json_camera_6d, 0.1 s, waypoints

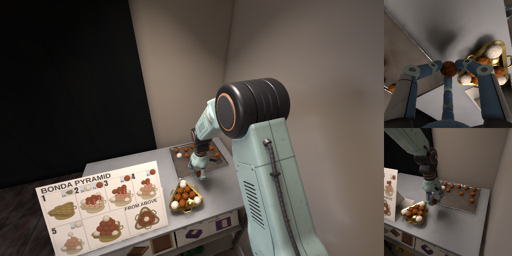R 40 233 758, 0 80 59, -72 41 -56, 29, tips 0 -21 147, 21 12 146, -19 11 146. Base. Camera 739, 0 -81 -59
{"arm": {"position": [0.040, 0.233, 0.758], "rotation": [0.694, 0.426, -0.581, -0.720, 0.414, -0.557], "gripper": 0.029, "thumb": [0.000, -0.021, 0.147], "index": [0.021, 0.012, 0.146], "middle": [-0.019, 0.011, 0.146]}, "base": [0.000, 0.000, 0.000]}

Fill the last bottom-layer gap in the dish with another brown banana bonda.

{"arm": {"position": [0.013, 0.271, 0.700], "rotation": [0.674, 0.430, -0.601, -0.738, 0.397, -0.545], "gripper": 0.014, "thumb": [0.000, -0.016, 0.144], "index": [0.016, 0.009, 0.144], "middle": [-0.015, 0.009, 0.144]}, "base": [0.000, 0.000, 0.000]}
